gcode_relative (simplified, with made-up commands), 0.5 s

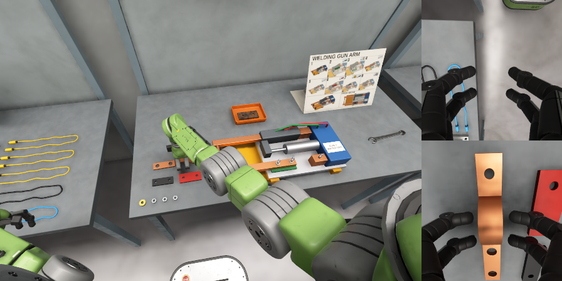R 581 48 4, 0 0 -100, -100 -4 0, 44, tips 19 -30 130, 18 30 131, -18 30 130, -18 -30 130. L 304 533 164, 0 0 -100, -100 -1 0, 45, tips 19 31 146, 18 -31 146, -18 -31 147, -18 31 146. Base. Head -9 54. Camera 106 -8 815, 57 -9 -81, -15 -99 0

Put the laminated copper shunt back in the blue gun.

T1 G91 G1 X0.0 Y0.0 Z0.0 A0.0 B0.0 C0.0 S16.8
T1 M100 (thumb) 0.0 13.0 0.0
T1 M100 (index) 0.0 -14.2 0.2
T1 M100 (middle) 0.0 -14.3 0.2
T1 M100 (ring) 0.0 14.5 0.1
T2 G91 G1 X0.0 Y0.0 Z0.0 A0.0 B0.0 C0.0 S45.6
